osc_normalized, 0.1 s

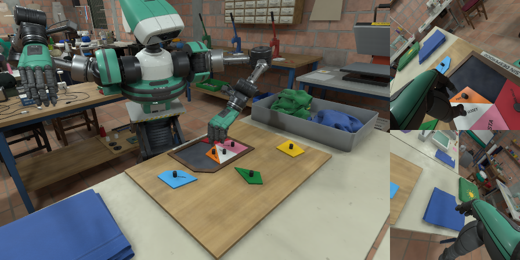R 410 -377 314, 0 0 -100, 100 0 0, 96, tips 15 -12 123, 21 106 124, 4 106 125, -13 107 122, -28 104 102. L 468 115 69, -1 -3 -100, -15 99 -2, 14, tips 15 -26 124, 15 -68 126, 7 -43 73, -10 -40 66, -22 -39 59. Camera 1166 -251 511, -83 33 -44, 38 92 -3

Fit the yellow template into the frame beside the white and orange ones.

[0.000, 0.000, 0.000, 0.000, 0.000, 0.000, -1.00, 0.000, 0.000, 0.000, 0.000, 0.000, 0.000, 0.000, 0.000, 0.000, 0.000, 0.000, 0.000, 0.000, 0.000, 0.000, 0.046, 0.128, 0.003, 0.000, -0.002, 0.039, 0.70, 0.000, 0.000, 0.000, 0.000, 0.000, 0.000, 0.000, 0.000, 0.000, 0.000, 0.000, 0.000, 0.000, 0.000, 0.000]
